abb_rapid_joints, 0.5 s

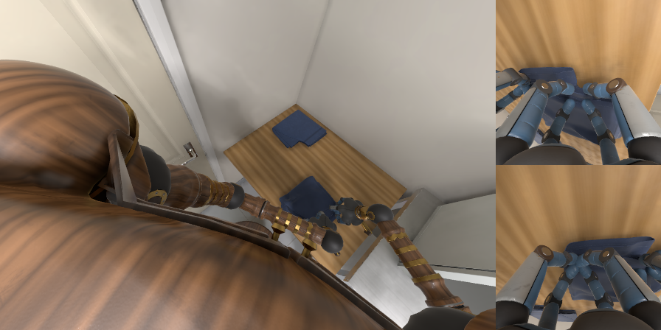R joints 93 54 -127 110 44 -60 -67, 480 -328 30, 18 19 -96, -23 96 14, 5, tips 0 -14 172, 7 -2 168, 1 10 170, -10 1 170. L joints -10 19 -79 90 -5 -91 99, 363 -249 30, 40 -3 -91, -90 -19 -39, 29, tips 0 25 178, 24 0 177, 0 -23 177, -23 0 177. Torso joints 567. Base. Camera 90 24 970, 40 21 -90, 46 -89 0
T_ROB_R: MoveAbsJ [93.1,53.8,-127.3,110.2,44.2,-60.1,-67.2], vmax, fine, tool0;
T_ROB_R: g_MoveTo 4.9;
T_ROB_R: Set_thumb [0.0,-14.3,172.2];
T_ROB_R: Set_index [7.2,-2.1,168.1];
T_ROB_R: Set_middle [0.8,10.1,170.0];
T_ROB_R: Set_ring [-10.1,0.8,169.6];
T_ROB_L: MoveAbsJ [-9.6,19.1,-78.8,89.7,-5.1,-90.9,98.5], vmax, fine, tool0;
T_ROB_L: g_MoveTo 28.8;
T_ROB_L: Set_thumb [0.0,25.4,177.6];
T_ROB_L: Set_index [23.9,-0.3,177.2];
T_ROB_L: Set_middle [-0.1,-23.0,177.4];
T_ROB_L: Set_ring [-23.4,0.1,177.1];
Set_torso [566.6];
Set_base [0.0,0.0,0.0];

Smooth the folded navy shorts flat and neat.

T_ROB_R: MoveAbsJ [92.7,53.5,-127.2,110.0,44.0,-60.2,-66.9], vmax, fine, tool0;
T_ROB_R: g_MoveTo 0.0;
T_ROB_R: Set_thumb [0.0,1.9,162.6];
T_ROB_R: Set_index [-11.1,-0.1,155.5];
T_ROB_R: Set_middle [-0.4,-12.0,155.4];
T_ROB_R: Set_ring [11.0,0.0,155.0];
T_ROB_L: MoveAbsJ [-8.0,18.2,-79.6,90.3,-5.9,-90.8,97.9], vmax, fine, tool0;
T_ROB_L: g_MoveTo 0.0;
T_ROB_L: Set_thumb [0.0,-2.1,161.5];
T_ROB_L: Set_index [-13.5,-0.3,152.3];
T_ROB_L: Set_middle [-0.1,14.5,152.1];
T_ROB_L: Set_ring [14.1,0.0,152.0];
